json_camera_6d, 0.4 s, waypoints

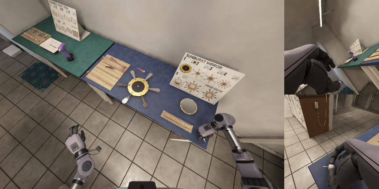R 454 335 704, 16 79 59, -99 14 8, 0, tips 14 35 107, 22 56 109, 5 44 63, -12 42 57, -28 40 51. L -400 224 604, -44 -31 84, 37 79 49, 34, tips 15 -22 125, 23 -72 125, 5 -72 125, -11 -40 66, -27 -38 59. Base. Head 0 66. Camera 786, 0 -41 -91
{"right": {"position": [0.454, 0.335, 0.704], "rotation": [0.019, 0.593, -0.805, -0.988, 0.137, 0.077], "gripper": 0.000, "thumb": [0.014, 0.035, 0.107], "index": [0.022, 0.056, 0.109], "middle": [0.005, 0.044, 0.063], "ring": [-0.012, 0.042, 0.057], "little": [-0.028, 0.040, 0.051]}, "left": {"position": [-0.400, 0.224, 0.604], "rotation": [0.818, -0.524, 0.237, 0.367, 0.793, 0.486], "gripper": 0.034, "thumb": [0.015, -0.022, 0.125], "index": [0.023, -0.072, 0.125], "middle": [0.005, -0.072, 0.125], "ring": [-0.011, -0.040, 0.066], "little": [-0.027, -0.038, 0.059]}, "base": [0.000, 0.000, 0.000], "head": [0.001, 1.150]}

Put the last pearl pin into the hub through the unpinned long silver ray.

{"right": {"position": [0.452, 0.314, 0.665], "rotation": [0.033, 0.614, -0.788, -0.988, 0.140, 0.067], "gripper": 0.000, "thumb": [0.018, 0.049, 0.101], "index": [0.021, 0.042, 0.100], "middle": [0.005, 0.045, 0.063], "ring": [-0.011, 0.041, 0.057], "little": [-0.027, 0.039, 0.052]}, "left": {"position": [-0.400, 0.224, 0.604], "rotation": [0.818, -0.524, 0.237, 0.367, 0.793, 0.486], "gripper": 0.035, "thumb": [0.015, -0.022, 0.125], "index": [0.023, -0.072, 0.125], "middle": [0.005, -0.072, 0.125], "ring": [-0.011, -0.040, 0.066], "little": [-0.027, -0.038, 0.058]}, "base": [0.000, 0.000, 0.000], "head": [0.001, 1.150]}
